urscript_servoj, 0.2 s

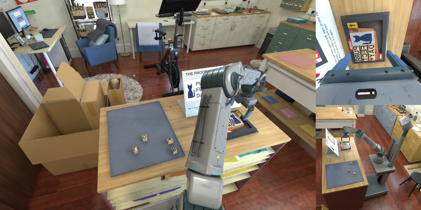R joints 29 53 -41 71 35 68 20, 460 -487 129, 0 0 -100, -100 1 0, 110. Torso joints 561. Base. Camera 4 127 719, 72 -21 -67, -29 -96 0
servoj([0.5001, 0.9304, -0.7220, 1.2412, 0.6104, 1.1837, 0.3423])
rq_move(0)
set_torso([0.561])
set_base([0.000, 0.000, 0.0000])

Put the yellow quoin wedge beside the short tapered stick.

servoj([0.4867, 0.9109, -0.7270, 1.2661, 0.6003, 1.1877, 0.3432])
set_base([0.000, 0.000, 0.0003])
